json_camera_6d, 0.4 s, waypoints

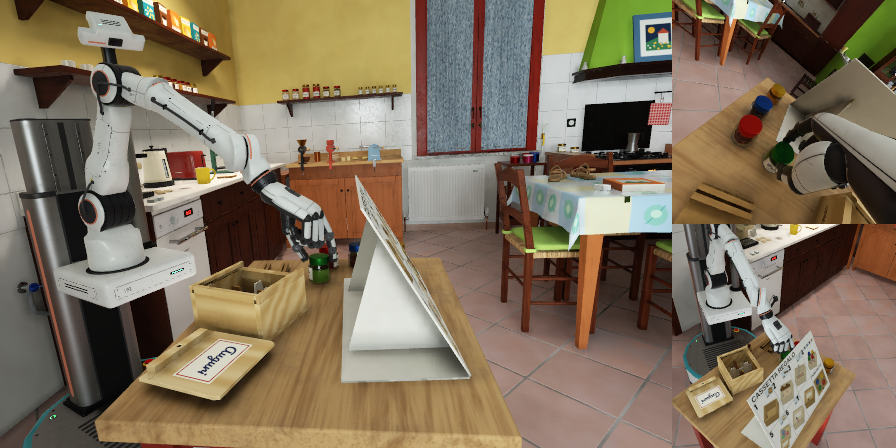R -84 80 960, 1 97 22, 99 1 -11, 10, tips 24 71 172, 31 142 177, 9 62 105, -14 57 94, -30 56 84. Base. Camera 1122, -6 -97 -23
{"arm": {"position": [-0.084, 0.080, 0.960], "rotation": [0.114, -0.225, 0.968, 0.993, 0.013, -0.114], "gripper": 0.010, "thumb": [0.024, 0.071, 0.172], "index": [0.031, 0.142, 0.177], "middle": [0.009, 0.062, 0.105], "ring": [-0.014, 0.057, 0.094], "little": [-0.030, 0.056, 0.084]}, "base": [0.000, 0.000, 0.000]}

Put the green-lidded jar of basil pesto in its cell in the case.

{"arm": {"position": [-0.085, 0.061, 0.955], "rotation": [0.113, -0.224, 0.968, 0.993, 0.014, -0.113], "gripper": 0.000, "thumb": [0.026, 0.083, 0.167], "index": [0.031, 0.134, 0.179], "middle": [0.008, 0.062, 0.106], "ring": [-0.014, 0.057, 0.093], "little": [-0.030, 0.056, 0.084]}, "base": [0.000, 0.000, 0.000]}
